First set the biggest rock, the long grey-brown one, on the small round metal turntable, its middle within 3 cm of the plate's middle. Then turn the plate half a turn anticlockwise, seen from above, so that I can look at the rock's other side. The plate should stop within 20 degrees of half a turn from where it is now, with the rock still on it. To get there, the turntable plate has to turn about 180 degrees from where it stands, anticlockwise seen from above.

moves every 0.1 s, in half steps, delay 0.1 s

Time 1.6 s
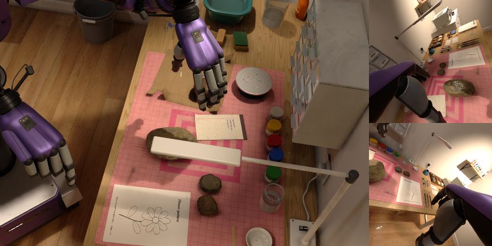C552 R412797436504599486582489445095t527498718i526662720m511576630r483570615l463569604e291722381 L519787519500600501449499586168t526519716i537318718m507317719r478316713l451319680e471786639

R548526575479444489500t500514501i501489501m500500496r500500496l501500497e512516507 L497520488498520500500
R548528573481444489500t500503500i500502500m500500499r500500499l501500500 L497524488498520500500
R548524573481444489500m500500502r500500501 L501520488498520500500
R546526573483444489500m500500503e508524504 L497522488498520500500
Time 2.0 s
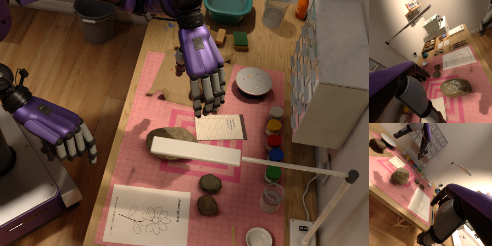C552 R423802448515595473596480480083t527507719i527655720m511576627r483570613l463569602e298721385 L519792516500600501462499592168t526519716i537318718m507317719r478316713l451319680e470787638

R548526573483444487500e502520500 L499522488498520498500
R548526569483444489500 L499524488498522500500
R548524569483444489500 L499520488496522500500
R546528569483444489500e508518504 L497524488498520500500
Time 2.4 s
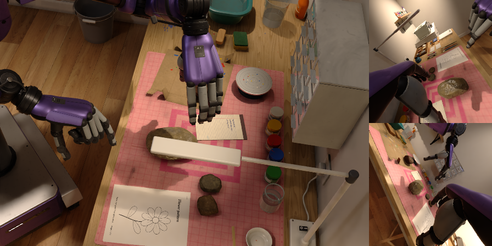C552 R436808464532588466593477529092t527502718i526663719m511576630r483570615l463569604e303720389 L519797512500600501481499598168t526519716i537318718m507317719r478316713l451319680e470788636

R549528567483444489500e512508509 L499524486498520500500
R547526567483444489500e519504515 L499522486498520500500
R547524567483444489500e517520513 L497520490498518500500
R547528565484444491500e519542513 L497522490498518500500
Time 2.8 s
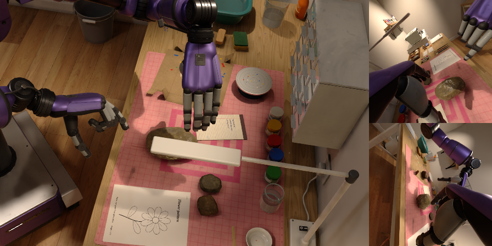C552 R447815478549581468572482567092t527501718i526663719m511576630r483570615l463569604e310717395 L519802509500600501497499600168t526519716i537318718m507317719r478316713l451319680e472789632

R553518563482444491500e525526521 L501512490496516498500
R545526564484444493500 L494516492498514500500
R549520563484448491500 L500514494498510500500
R543516550486456493500 L500510496498510500500
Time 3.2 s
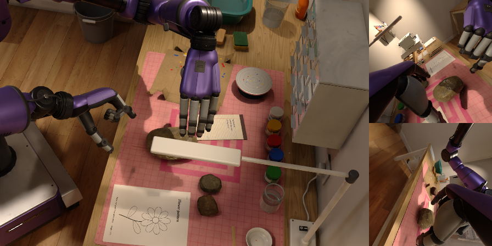C552 R459821493564574479538493592092t527501718i526663719m511576630r483570615l463569604e318715404 L519806506500600500510500600168t526519716i537318718m507317719r478316713l451319680e472790629

R532514538488466495500 L496508498498508500500
R521508525492476496500 L496504498498506500500
R509502513498488498500 L498502498
R502498504 L498500500
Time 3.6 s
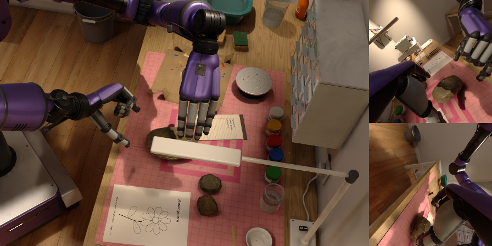C552 R466823500570570489515501599092t527501718i526663719m511576630r483570615l463569604e328702421 L519808505500600500516500599168t526519716i537318718m507317719r478316713l451319680e473791627

L498498502500500498500
hold
hold
hold
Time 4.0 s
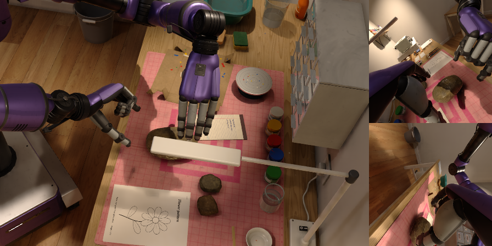C552 R466823501570571489515500599092t527501718i526663719m511576630r483570615l463569604e328702421 L519808505501600500516500599168t526519716i537318718m507317719r478316713l451319680e473790627

hold
R496498502 L496496504
hold
hold
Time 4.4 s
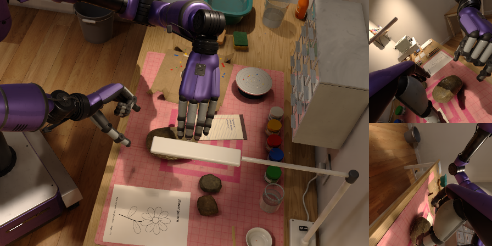C552 R466823500570571489516500599092t527501718i526663719m511576630r483570615l463569604e328702421 L519808505500600500516500599168t526519716i537318718m507317719r478316713l451319680e473791627

hold
hold
hold
hold
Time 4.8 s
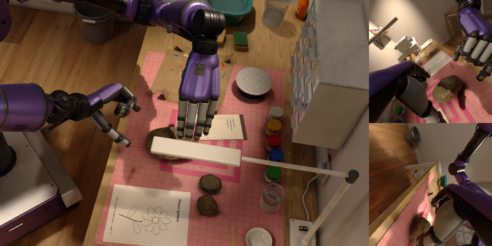C552 R466823500570571489515500599092t527501718i526663719m511576630r483570615l463569604e328702421 L519808505500600500516500599168t526519716i537318718m507317719r478316713l451319680e473791627

hold
hold
Re504510502
hold
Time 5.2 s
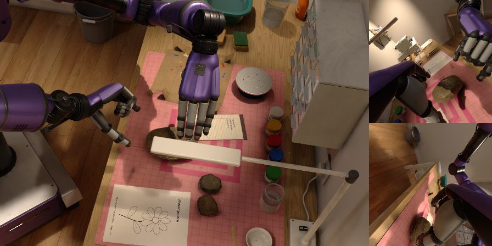C552 R466823500570571489515500599092t527501718i526663719m511576630r483570615l463569604e328702421 L519808505500600500516500599168t526519716i537318718m507317719r478316713l451319680e473791627

hold
R498498504e504514500
Re504514500
R498500502498500500500
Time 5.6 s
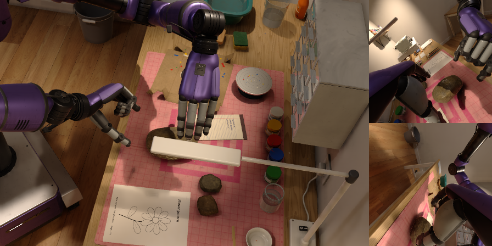C552 R466823501570571489515499599092t527501718i526663719m511576630r483570615l463569604e328702421 L519808505500600500516500599168t526519716i537318718m507317719r478316713l451319680e473791627

R498498502
Re502520494
hold
hold
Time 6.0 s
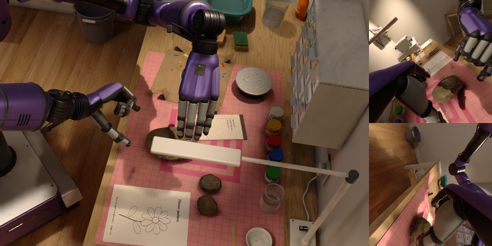C552 R466823501570570489515500599092t527501718i526663719m511576630r483570615l463569604e328702421 L519808505500600500516500599168t526519716i537318718m507317719r478316713l451319680e473791627

hold
Re501524490
hold
hold
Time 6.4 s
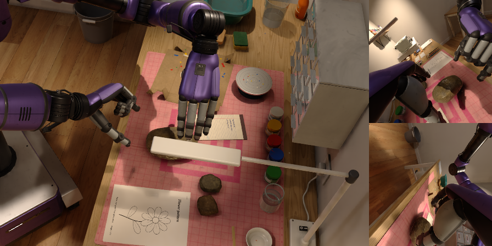C552 R466823501570570489515500599092t527501718i526663719m511576630r483570615l463569604e328702421 L519808505500600500516500599168t526519716i537318718m507317719r478316713l451319680e473791627

Re501532486
hold
hold
hold
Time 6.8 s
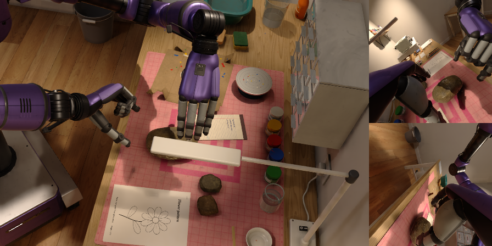C552 R466823501570570489515500599092t527501718i526663719m511576630r483570615l463569604e328702422 L519808505500600500516500599168t526519716i537318718m507317719r478316713l451319680e473791627

Re497540478
hold
hold
hold
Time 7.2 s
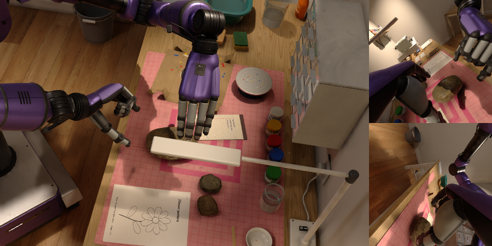C552 R466823500570570489515500599092t527501718i526663719m511576630r483570615l463569604e328701422 L519808505500600500516500599168t526519716i537318718m507317719r478316713l451319680e473791627

Re494556468
R498496506
R498496506500500500500
R495496510e488574455
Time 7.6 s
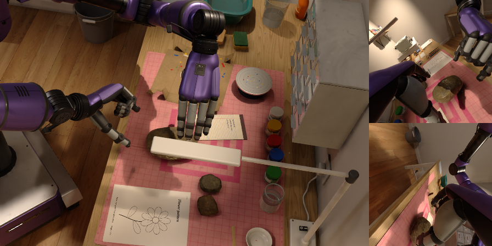C552 R466823500570570489515500599092t527501718i526663719m511576630r483570615l463569604e329701422 L519808505500600500516500599168t526519716i537318718m507317719r478316713l451319680e473791627

R493496510
Re485590447 Le505502478
hold
Re477624437 L496500500t500497501i500503501m500503500r500503500l500502501e507502476
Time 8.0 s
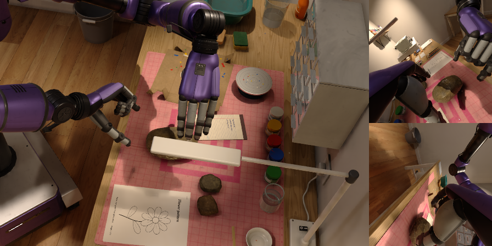C552 R466823501569571490515500599092t527501718i526663719m511576630r483570615l463569604e328704419 L519808506501600500516500599168t526519716i537318718m507317719r478316713l451319680e473790627

R508504504 L484510491i500502501m500501500r500505500l500503502e504512470
R514526501e486646459 L469522476t500488503i500506502m500504500
R532530496e489648475 L456536466t500498500i500501500m500501500
R534538502e495668490 L452544463500500502500t500489503i500506502m500505501
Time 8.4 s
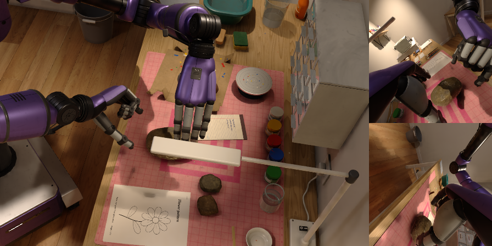C552 R470826500569571489515501599092t527501718i526663719m511576630r483570615l463569604e326719414 L515811502500600500516500599164t527511718i537323720m507320719r478321713l451323682e472793626

R540542494e492668504 L454558463t500504499i500499499m500502500
R542546494502502496500e495666520 L465576472m500501500
R542548496e494654534 L481586487
R538544498e496634542 L490586497
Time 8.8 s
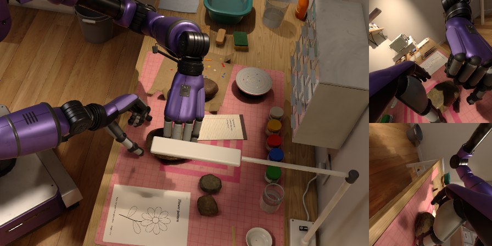C552 R479836498569572489515501599092t527501718i526663719m511576630r483570615l463569604e327747415 L506825494500600501515499599163t527512718i537323720m507322719r478321713l451324683e468799624

R530538496e500602542 L496574504i500499500
R526532497500502496500e502572540 L498562504t500501500
R520522499 L500546504
R512516501 L498534504
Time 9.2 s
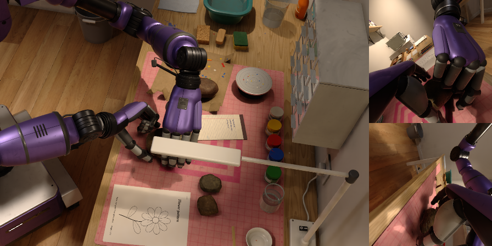C552 R487844497569572489515501599092t527501718i526663719m511576630r483570615l463569604e328765423 L506841494499600500516500599166t526514717i537322719m507322719r478321713l451324683e463806626

R506506502 L498518502
L498506502
R496500502
hold
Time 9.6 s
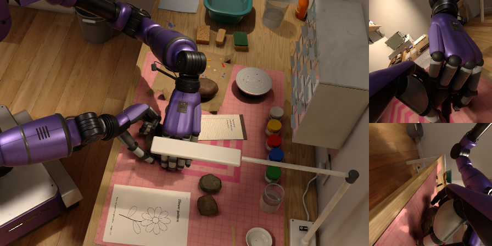C552 R489845497570571489515500599092t527501718i526663719m511576629r483570615l463569604e328768426 L506845494499600500516500599166t526514717i537322719m507322719r478321713l451324683e461808627

Rm500500501
hold
L500498502
hold
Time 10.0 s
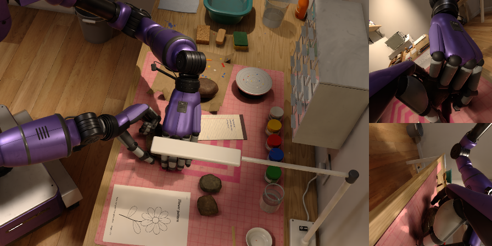C552 R488845497570571489515500599092t527501718i526663719m511576629r483570615l463569604e328768425 L506844494499600500516500599166t526514717i537322719m507322719r478321713l451324683e461808627

Rm500500502
L500498502
hold
hold
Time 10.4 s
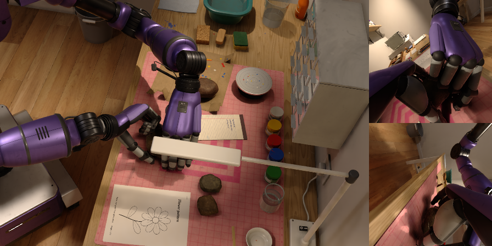C552 R488845497570571489515500599092t527501718i526663719m511576630r483570615l463569604e328768425 L506844494499600500516500599166t526514717i537322719m507322719r478321713l451324683e461807627

Rt500505500i500495500m500501500 Lt500496500i500506500m500505500r500505500l500504502
hold
Ri500495500 Lm500505500r500505500l500505502
Rt500504500i500495500m500500501 Li500504500m500505500r500505500l500505502
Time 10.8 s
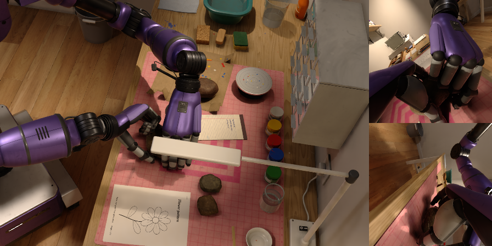C552 R488845497570571489515500599086t527505718i526658719m511576629r483570615l463569604e328768425 L506844494499600500516500599158t526511717i537328719m507326719r478325713l452329685e461807627

Rt500504500i500495500 Li500505500m500505500r500505500l500506503
Rt500504500i500495500 Lt500502499i500505500m500505500r500505500l499506503
Rt500504500i500495500 Lt500506499i500504500m500505500r500505500l499505502
Rt500504500i500495500 Li500505500m500505500r500505500l500504501
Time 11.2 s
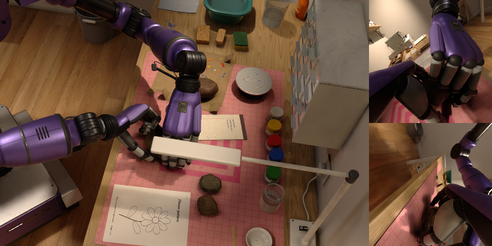C552 R488845497570571489515500599079t527509718i526653719m511576629r483570615l463569604e328768425 L506844494499600500516500599152t527511718i537333719m507332719r478331713l452339689e461807627

Rt500504500i500495500 Li500505500m500505500r500505500l500505501
Rt500504500i500495500 Li500505500m500505500r500505500l500505500
Rt499500500i500495500 Li500499500m500505500r500505500l499500499
Ri500495500 Lm500505500r500505500l499496498
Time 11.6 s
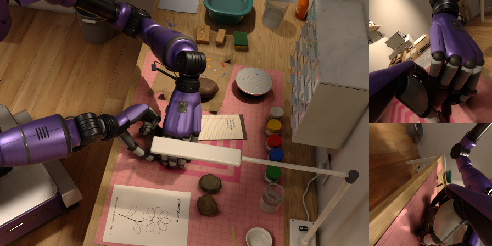C552 R488845497570571489515500599073t527512718i526646719m511576629r483570615l463569604e328768425 L506844494499600500516500599150t527515717i537338719m507339719r478338713l453353693e461807627

Ri500495500 Lm500505500r500505500
Ri500495500 Lt500497501i500502500m499500500l498487496
Ri500495500 Lt500489503i500506501m500502500
Ri500495500 Lt500479504i500511501m500505499
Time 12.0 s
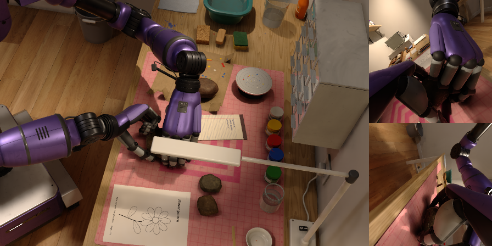C552 R488845497570571489516500599071t526512718i526641719m511576630r483570615l463569604e328768425 L506844494499600500516500599150t527514717i537336719m507341719r478343713l454352693e461807627

Ri500495500 Lt500472504i500515501m500508499l499493498
Ri500495500 Lt500479503
Ri500495500 Li500513501m500507500
Rt500505500i500497500 Lt500490500i500515501m500508500r500502500l499500500
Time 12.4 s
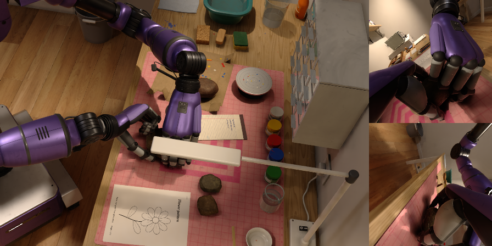C552 R488845497570571489515500599068t526512718i527635719m511576629r483570615l463569604e328768425 L506844494499600500516500599124t527492722i537340720m507343719r478343713l452341690e461807627

Rt501516500i501488499m500500496r500501496l500500497 Lt500491500l500501500
Rt501526499i502478497m500499494r500500495l501500495 Lm500508500
Rt501528498i502473495r500500495 L500498506t500491500i499515500m500509499r500502500l500501500
Rt501529497i503471494m500500494r500500495l501501496
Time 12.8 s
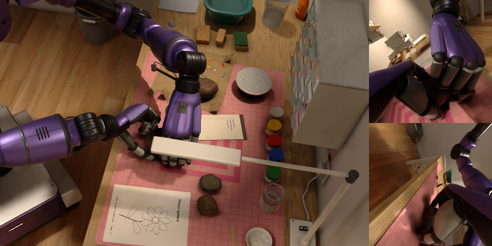C552 R488846497570571489515500599063t527515718i527633720m511576626r483571612l463569601e328768425 L506844494499600500516500599121t527490721i537342720m507345719r479345713l452342690e461807626

Ri503470494m500500494r500501495l501501496 Lt500490500i499515500r500502500l500502501
Ri503471495m500500495r500501495l501501496 Lt500489500r500502500
Rm500500495r500501495l501501496 Lt500488500i500514500m501508500r500503500l500503501
Rm501500495r499501495l500501496 Lt500488500i500515500m501509500
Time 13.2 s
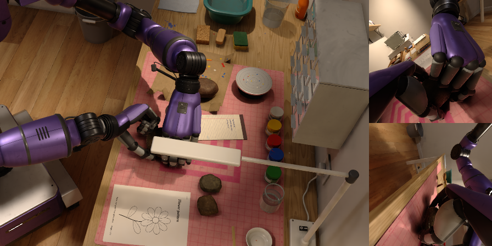C552 R488846497570571489515500599062t527517718i527633719m511576618r483571606l463570596e328768425 L506845494500600501516499599119t527490721i536344720m507347719r479347713l452344691e461807626

Rt501528498m501500495r499501495l500501496 Lt500488500r500502500l500502500
Rm500501495r499501496l500501496 Lm500509499
hold
Rm500502498r500502498l500502498
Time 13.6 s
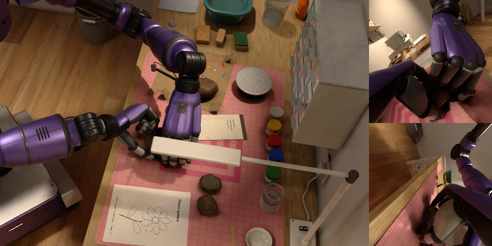C552 R488846497570571489515500599062t527517718i527633719m512576612r483572600l462572591e328768425 L506845494500600500516500599118t527490720i537345720m507347719r479350713l452347691e461807627

Rm500502498r500503499
hold
Rr499502499
hold
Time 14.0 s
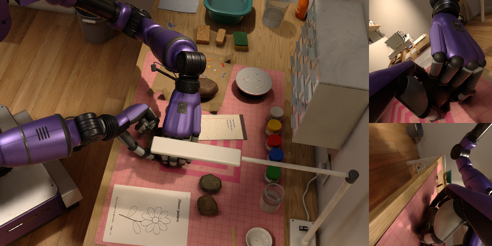C552 R488846497570571489515500599063t527517718i527633719m511579609r483574599l462574589e328768425 L506845494500600500516500599118t527490720i537345720m507348719r479350713l452347691e461807626

R500494498
R500486498
R502480498
R502474500
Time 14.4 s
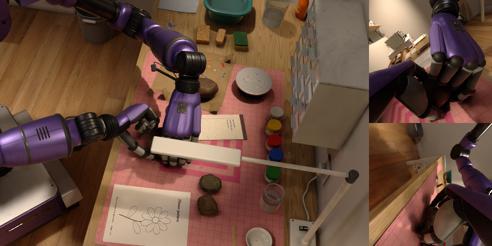C552 R488845497570571489515500599063t528517718i527634720m511579609r482575598l461574589e328768426 L506845494500600500516500599117t527490720i537345720m507348719r479350713l452347691e461807626

R502468500
R502464498
R502460498 Lt499485500i499516500m501510499r499503500l500502500
R502460498
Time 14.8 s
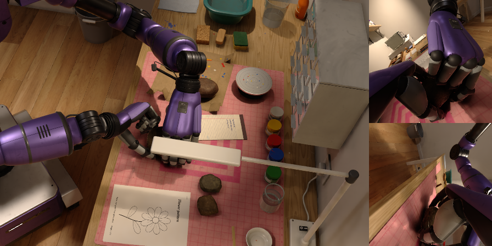C552 R489843497569572489514501599062t530518718i528634720m511579609r482575598l461574589e329766426 L506844494500600500516500599117t527490720i537346719m507348719r479350713l452347691e461807626

R500452500 Lt499484500m501511499r500503500l500503500
R500452500
R500454500 Lt500484499i500516500m500511499r500503500l500503500
R500464498 Lt501484499i500515499m500511499r500505500l500504500
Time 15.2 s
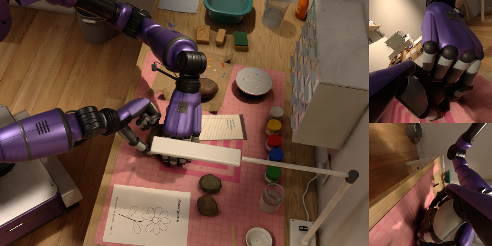C552 R489838497569572489515501599059t530520718i529632720m511579609r482575598l461574589e329763425 L506844494499600500515500599108t526486720i536351720m507352719r478353713l452350691e461807627

R504470498 Lt501484499i500515499m500512499r500506500l500505500
Lt501482498i500518499m500514498r500504500l500507500
Lt501481498r500504500
hold
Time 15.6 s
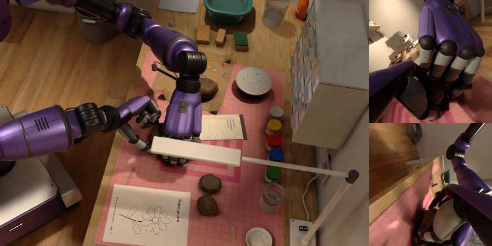C552 R489835497569572488515501599055t531524718i529630720m511579609r482575598l461574589e330760424 L506844494499600500516500599099t526482718i536356719m507358719r478356713l452358691e461807626

hold
Lt502481499r501504500
Lt502480499i500516499
Lm500511498
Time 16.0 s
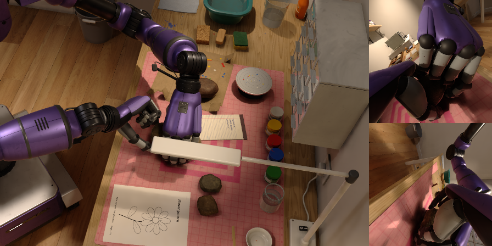C552 R489835497569572489515501599054t531524718i529630720m511579609r482575598l461574589e330760424 L506844494499600500516500599097t526481718i537357719m507359719r478357713l452359691e461807627

Lr500504499
hold
hold
Li501506501r499509501
